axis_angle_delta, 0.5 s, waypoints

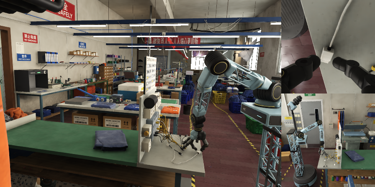R 474 -101 42, -14 -24 -96, 93 -36 -5, 21, tips 0 -26 175, 30 120 162, 0 18 176, -30 122 159. Base. Camera 876 1412 702, 4 -99 -15, -100 -5 3

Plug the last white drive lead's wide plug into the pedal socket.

position: 0.2 0.0 -0.8; rotation: -0.01 0.01 1.00 2.8; gripper: 2.8; thumb: 0.0 -0.1 0.1; index: 0.0 0.5 -0.5; middle: 0.0 0.7 0.2; ring: 0.0 0.3 -0.3
base: 0.0 0.0 0.0
